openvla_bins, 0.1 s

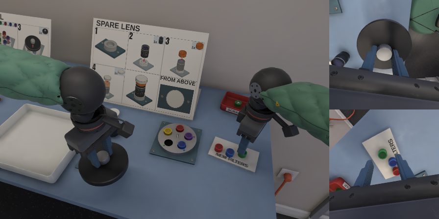R 238 100 654, -1 73 68, -63 52 -57, 50. L -156 116 557, -1 73 69, -54 57 -61, 32. Camera 585, 1 -73 -69

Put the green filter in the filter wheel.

129 134 134 128 128 128 94 128 128 128 128 128 128 53
